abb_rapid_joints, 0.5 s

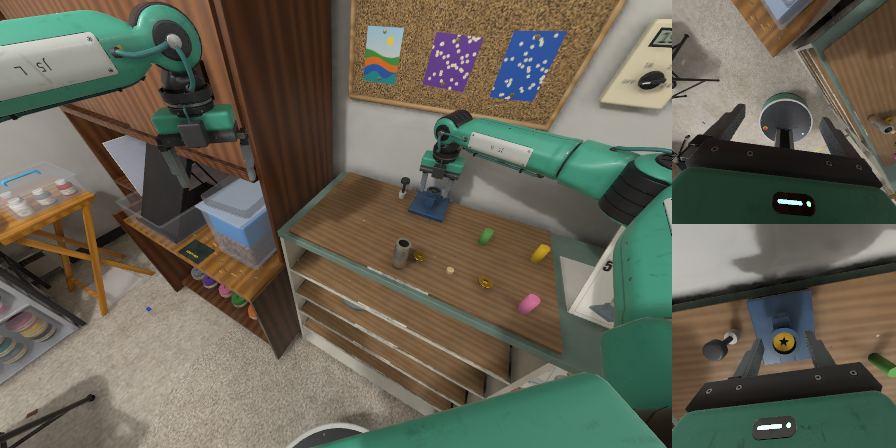R joints 97 53 -100 75 -92 84 -116, 698 -456 941, 8 -9 -99, -66 -75 1, 62. L joints 117 31 -96 95 -67 96 -116, 570 120 1139, 0 0 -100, 0 -100 0, 110. Torso joints 584. Base. Camera 137 -18 1380, 72 -15 -68, -20 -98 0
T_ROB_R: MoveAbsJ [96.8,52.8,-99.9,75.5,-91.7,84.2,-115.7], vmax, fine, tool0;
T_ROB_R: g_MoveTo 61.7;
T_ROB_L: MoveAbsJ [116.7,31.5,-95.7,94.9,-66.7,96.4,-116.4], vmax, fine, tool0;
T_ROB_L: g_MoveTo 110.0;
Set_torso [583.6];
Set_base [0.0,0.0,0.0];

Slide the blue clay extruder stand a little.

T_ROB_R: MoveAbsJ [96.8,52.8,-99.9,75.6,-91.6,84.3,-115.6], vmax, fine, tool0;
T_ROB_R: g_MoveTo 38.7;
